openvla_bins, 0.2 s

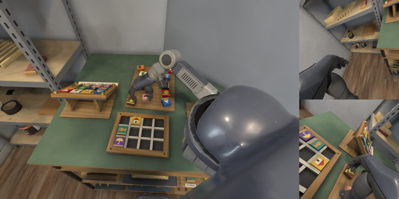R -36 -7 675, 0 67 75, -100 -4 4, 56, tips 16 11 124, 24 82 126, 7 83 125, -10 40 64, -22 40 58. L -482 298 253, 0 66 75, 68 55 -48, 96, tips 15 12 123, 21 -106 124, 4 -106 125, -13 -107 122, -28 -104 102. Base. Head -43 49. Camera 590, 0 -66 -76

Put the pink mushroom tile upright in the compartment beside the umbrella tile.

139 109 158 131 125 124 151 128 128 128 128 128 128 128 128 128 128 128 129 129 128 129 128 128 128 128 128 128 255 128 128 128 128 128 128 128 128 128 128 128 128 128 128 128 128 128 128 128 128
